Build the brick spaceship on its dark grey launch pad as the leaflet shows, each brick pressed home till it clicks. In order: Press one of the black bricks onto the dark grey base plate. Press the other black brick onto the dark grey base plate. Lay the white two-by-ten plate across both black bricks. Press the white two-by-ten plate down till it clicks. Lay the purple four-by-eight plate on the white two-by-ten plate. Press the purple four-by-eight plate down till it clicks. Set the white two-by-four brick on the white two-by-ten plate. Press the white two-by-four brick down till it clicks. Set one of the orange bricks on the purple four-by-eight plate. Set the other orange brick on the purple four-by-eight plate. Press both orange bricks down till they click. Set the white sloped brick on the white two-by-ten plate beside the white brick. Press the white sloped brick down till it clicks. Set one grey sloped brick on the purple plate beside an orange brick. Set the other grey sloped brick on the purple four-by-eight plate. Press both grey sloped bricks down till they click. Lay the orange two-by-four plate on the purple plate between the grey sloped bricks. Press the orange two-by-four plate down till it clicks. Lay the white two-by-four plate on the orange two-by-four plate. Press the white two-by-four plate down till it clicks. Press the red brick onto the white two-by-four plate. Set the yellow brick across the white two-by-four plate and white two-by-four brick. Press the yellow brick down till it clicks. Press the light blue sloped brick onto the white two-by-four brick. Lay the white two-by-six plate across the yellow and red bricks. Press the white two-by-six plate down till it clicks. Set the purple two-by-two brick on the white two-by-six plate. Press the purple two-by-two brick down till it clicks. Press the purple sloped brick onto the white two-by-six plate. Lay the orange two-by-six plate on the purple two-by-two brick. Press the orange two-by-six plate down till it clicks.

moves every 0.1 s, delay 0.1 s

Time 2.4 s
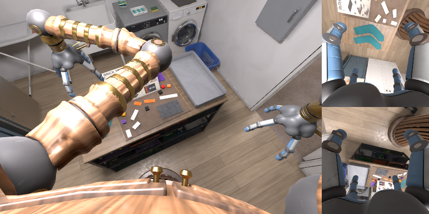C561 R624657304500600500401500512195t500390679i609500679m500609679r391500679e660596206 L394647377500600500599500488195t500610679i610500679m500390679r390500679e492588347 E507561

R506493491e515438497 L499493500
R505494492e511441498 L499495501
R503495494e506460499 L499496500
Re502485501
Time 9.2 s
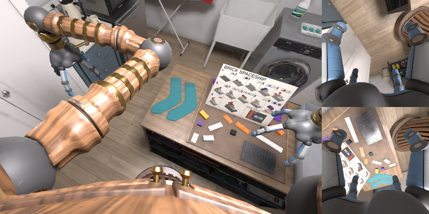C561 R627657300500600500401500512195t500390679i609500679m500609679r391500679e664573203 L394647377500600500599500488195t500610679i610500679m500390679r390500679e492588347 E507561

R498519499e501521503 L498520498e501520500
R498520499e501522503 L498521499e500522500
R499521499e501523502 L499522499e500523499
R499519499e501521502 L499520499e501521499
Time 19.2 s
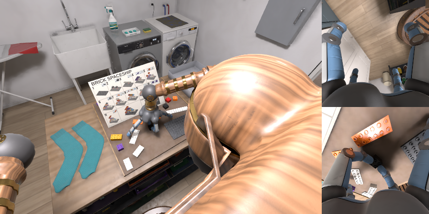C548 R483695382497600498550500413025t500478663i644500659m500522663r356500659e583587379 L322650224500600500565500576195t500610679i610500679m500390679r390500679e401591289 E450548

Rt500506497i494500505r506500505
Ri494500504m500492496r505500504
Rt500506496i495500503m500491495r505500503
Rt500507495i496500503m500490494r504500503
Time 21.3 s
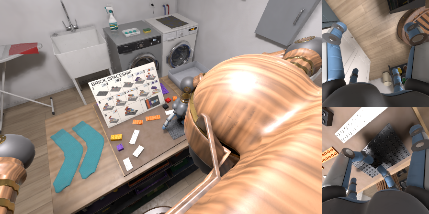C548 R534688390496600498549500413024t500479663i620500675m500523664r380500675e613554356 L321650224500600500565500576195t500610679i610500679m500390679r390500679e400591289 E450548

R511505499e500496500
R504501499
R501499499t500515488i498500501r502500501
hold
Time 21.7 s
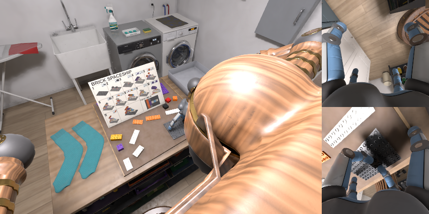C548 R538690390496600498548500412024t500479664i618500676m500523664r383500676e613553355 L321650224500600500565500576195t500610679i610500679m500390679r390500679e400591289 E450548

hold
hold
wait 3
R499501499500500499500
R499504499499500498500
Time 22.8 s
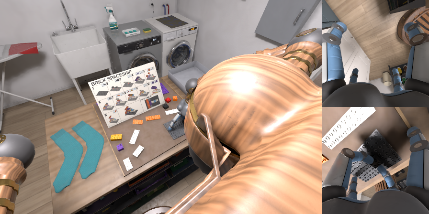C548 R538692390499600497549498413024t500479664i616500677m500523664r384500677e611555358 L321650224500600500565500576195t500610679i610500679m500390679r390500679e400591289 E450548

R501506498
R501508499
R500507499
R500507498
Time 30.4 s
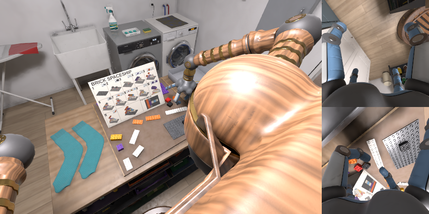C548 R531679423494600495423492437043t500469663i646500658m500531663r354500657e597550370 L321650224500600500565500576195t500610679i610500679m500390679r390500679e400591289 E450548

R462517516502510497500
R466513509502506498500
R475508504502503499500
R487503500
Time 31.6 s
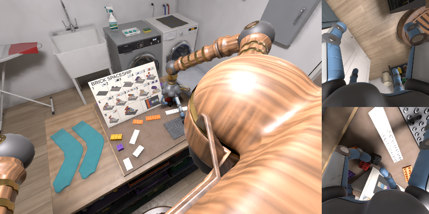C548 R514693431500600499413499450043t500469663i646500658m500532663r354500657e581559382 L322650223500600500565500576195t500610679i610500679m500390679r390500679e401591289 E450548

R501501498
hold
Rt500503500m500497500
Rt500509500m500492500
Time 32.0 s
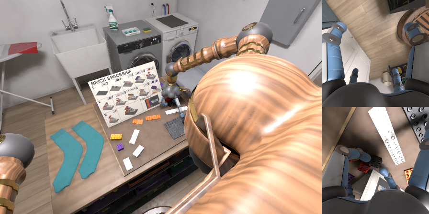C548 R514694431500600500414500450043t500469663i646500658m500532663r354500657e581559382 L322649223500600500565500576195t500610679i610500679m500390679r390500679e400591289 E450548

R500500499t500512500m500488500
Rt500511500m500488500
Rt500503498i499500501m500494497r502500502
Rt500507493i494500505m500487490r507500506
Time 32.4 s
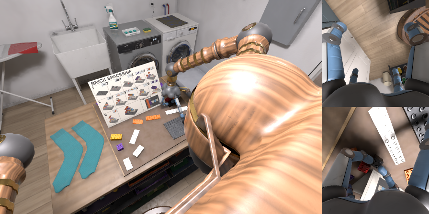C548 R514694431500600500414500450026t500478664i646500658m500524665r354500657e581559382 L322649223500600500565500576195t500610679i610500679m500390679r390500679e400591289 E450548

Rt500512489i492500506m500480483r507500506
Rt500513490i492500506m501480485r508500506
Rt500514490i492500506m501479485r508500506
Ri492500505r508500506
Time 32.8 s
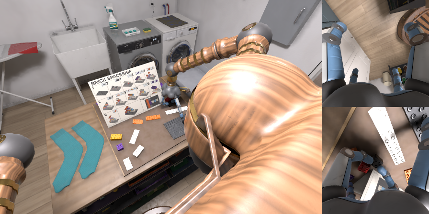C548 R514694431500600500414500450025t500478663i638500664m500523663r362500664e581559382 L322649223500600500565500576195t500610679i610500679m500390679r390500679e400591289 E450548

Ri492500505r508500505
Ri492500505r508500505
Ri493500504r508500505
Ri493500504r508500505
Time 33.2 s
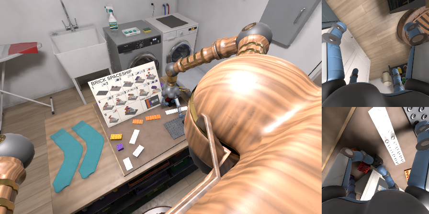C548 R514694431500600500414500450025t500478663i628500670m500523663r372500671e581559382 L322649223500600500565500576195t500610679i610500679m500390679r390500679e400591289 E450548

Ri493500504r509500505
R501498498
R503491498501502500500i494500503r505500502
R507484496501503500500i494500503r504499501
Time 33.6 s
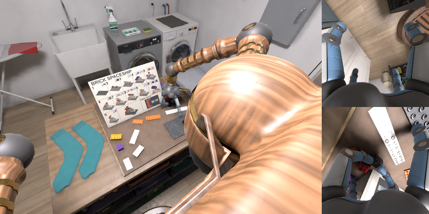C548 R515694431500600500414500450025t500478663i622500674m500523663r380500675e582558381 L322649223500600500565500576195t500610679i610500679m500390679r390500679e401591289 E450548

R516479489500506500500i495500503r503500501
R522477481500508500500e518479487
R520480468500506500500e519477485
R514485457500504500500e517480485
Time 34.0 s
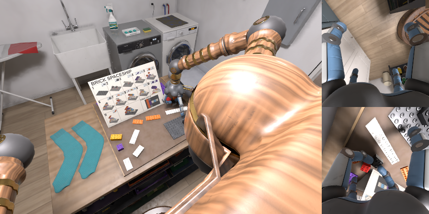C548 R522686425500600501409501458025t500478663i616500677m500523663r384500677e590549375 L322650223500600500565500576195t500610679i610500679m500390679r390500679e400591289 E450548

R506493451499501500500e513486488
R500500449499499500500e507493493
R496506450499497500500e503498497
R493508450499496500500
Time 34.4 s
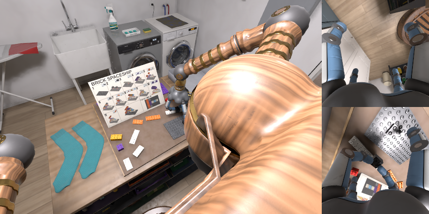C548 R524684404500600501409500459025t500478663i616500677m500523663r384500677e595544371 L321650224500600500565500576195t500610679i610500679m500390679r390500679e400591289 E450548

R493509452499496500500
R493509456500496500500
R494509466500497500500
R496508479
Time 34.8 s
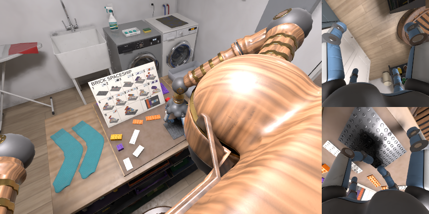C548 R521688384500600501412500453025t500478663i616500677m500523663r384500677e596548370 L321650224500600500565500576195t500610679i610500679m500390679r390500679e400591289 E450548

R498505490499499500500
hold
hold
hold
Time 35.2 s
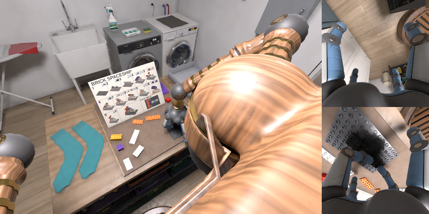C548 R520690381500600500412500452025t500478663i616500677m500523663r384500677e596549371 L321650224500600500565500576195t500610679i610500679m500390679r390500679e401591289 E450548

R501501499
R501503500
R501504500
R501503499
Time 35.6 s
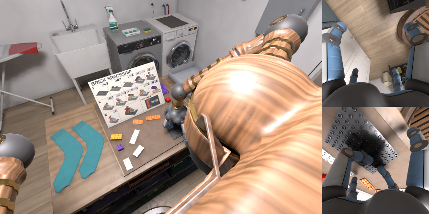C548 R520691381500600500412500452025t500478663i616500677m500523663r384500677e596550371 L321650224500600500565500576195t500610679i610500679m500390679r390500679e400591289 E450548

R500503499
R500505499
R500506499
R500506499
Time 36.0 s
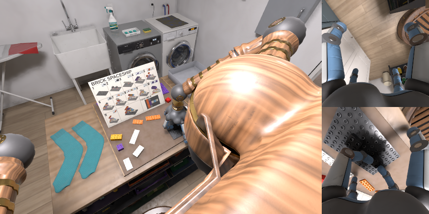C548 R520693381500600500412500452025t500478663i616500677m500523663r384500677e596552371 L321650224500600500565500576195t500610679i610500679m500390679r390500679e401591289 E450548

R500506499
R500507499
R500507499
hold
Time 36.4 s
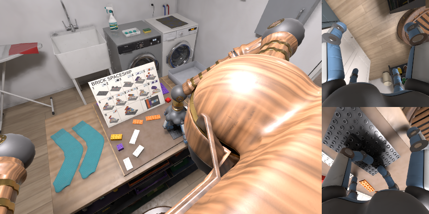C548 R520694382500600500412500452025t500478662i616500677m500523662r384500677e596553372 L321650224500600500565500576195t500610679i610500679m500390679r390500679e401591290 E450548

hold
R500503499
R500499498t500511494m500483490
R500499498t500504498m500494497
Rt500499499m500500499
Rt500498499m500501499
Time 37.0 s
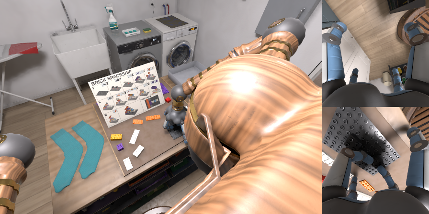C548 R520693381500600500412500452025t500478663i616500677m500523663r384500677e596552371 L321650224500600500565500576195t500610679i610500679m500390679r390500679e401591289 E450548

Rt500497499m500502499
Rt500497500m500503500
Rt500495501i515500492m500505501r486500492
Ri517500491r483500491
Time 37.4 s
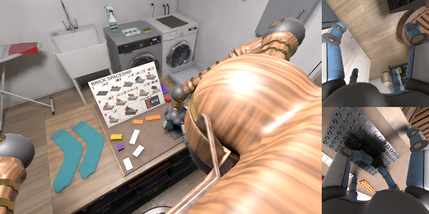C548 R520693381500600500412500452030t500475662i616500677m500525662r384500677e596552371 L321650224500600500565500576195t500610679i610500679m500390679r390500679e400591289 E450548

Rt500497501i520500487m500503501r483500490
R500499499i515500489r486500490
R500497499500499499500i512500490r487500490
R499490501500496499500i508500493e491488505
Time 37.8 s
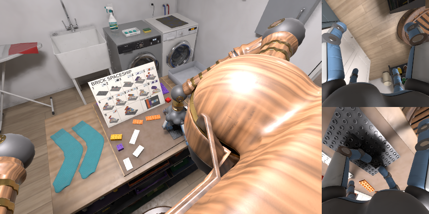C548 R520693381500600500412500452037t500471663i639500663m500528663r363500664e596552371 L321650224500600500565500576195t500610679i610500679m500390679r390500679e400591289 E450548

R498483505500492500500t500501500i505500496m500499500r494500495
R498482513500484500500
R499485519500477500500
R501490524500473500500r499500499e499496500
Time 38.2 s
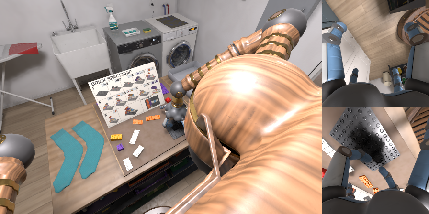C548 R519687386501600500423501436036t500472663i646500657m500528663r355500658e591542373 L321650224500600500565500576195t500610679i610500679m500390679r390500679e400591289 E450548

R504495527500471501500e502505499
R506499528500470501500e498502502
R507501529501470500500e493500505
R507503528501471500500e492503506
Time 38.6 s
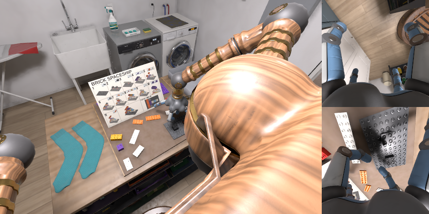C548 R521686398500600500458500409036t500472663i646500657m500528663r354500657e591543373 L321650224500600500565500576195t500610679i610500679m500390679r390500679e400591289 E450548

R507504529500471500500e494505506
R508504529500471500500e494507506
R508504527501473500500
R506503521501478500500
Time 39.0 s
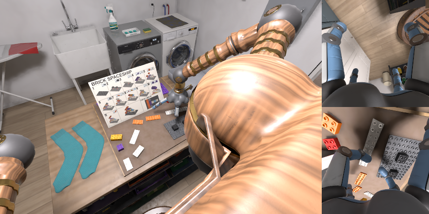C548 R525688411500600499501499400036t500472663i646500658m500528663r354500657e590545375 L322650224500600500565500576195t500610679i610500679m500390679r390500679e401591289 E450548

R504502514501484500500
R503500507501492500500
hold
hold
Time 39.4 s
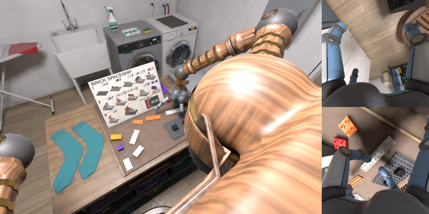C548 R526689417500600500521500402036t500472663i646500658m500528663r354500657e590547375 L321650223500600500565500576195t500610679i610500679m500390679r390500679e400591289 E450548

hold
R500507498
R499515498
R499517498e501523503
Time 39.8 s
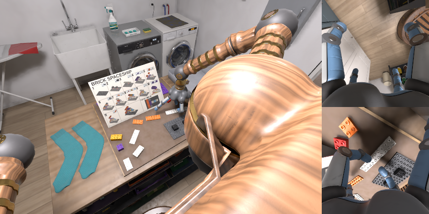C548 R526691417500600500521500402036t500472663i646500658m500528663r354500657e590550376 L321650224500600500565500576195t500610679i610500679m500390679r390500679e400591289 E450548

R500514499e505524500
R501508499e503518500
Re501508500
hold
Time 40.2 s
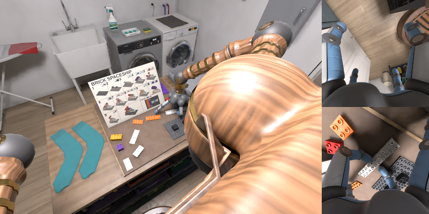C548 R526697417500600500521500402036t500472663i646500658m500528663r354500657e592556375 L321650223500600500565500576195t500610679i610500679m500390679r390500679e400591289 E450548

R499498498t500503500m500497500
Rt500508500m500492500
Rt500512500m500488500
Rt500509500m500491500
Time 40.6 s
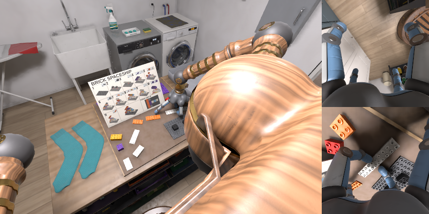C548 R526696417500600500521500402026t500478663i646500658m500523663r354500657e592556375 L321649224500600500565500576195t500610679i610500679m500390679r390500679e400591289 E450548

Rt500504497i498500502m500494496r502500502
Rt500507493i493500506m500487489r504500504
Rt500512489i492500506m500480483r507500506
Rt500514490i492500506m501479484r508500506
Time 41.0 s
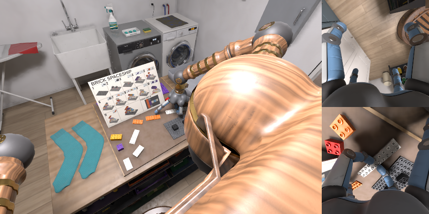C548 R526696417500600500521500402018t500481663i642500661m499519663r357500660e592556375 L321649224500600500565500576195t500610679i610500679m500390679r390500679e400591289 E450548

Rt500510492i492500506m501484488r508500506
Rt500507495i492500505m501490493r508500506
Rt500506495i492500505m501491494r508500505
Ri492500505r508500505
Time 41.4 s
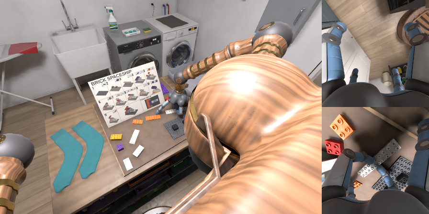C548 R526696417500600500521500402018t500481663i631500668m499519663r366500667e592556375 L321649223500600500565500576195t500610679i610500679m500390679r390500679e400591289 E450548

Ri492500505r508500505
Ri492500505r508500505
Ri491500504r509500505
R500498498t500508494i493500504m501489492r508500504
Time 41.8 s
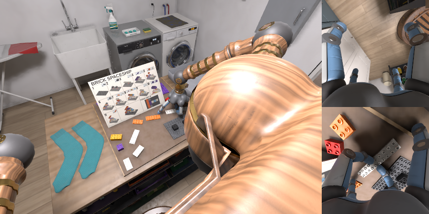C548 R526696417500600500521500402018t500481663i624500673m499519663r375500673e592556375 L321649224500600500565500576195t500610679i610500679m500390679r390500679e400591289 E450548

R501492496500499500500t500509493i493500503m501486491
R502485492500498500500t500511492i493500503m501484489r506500503
R506480481500495500500t500512491m501482487
R510479469500492500500t500508494i497500502m501487491r504500502
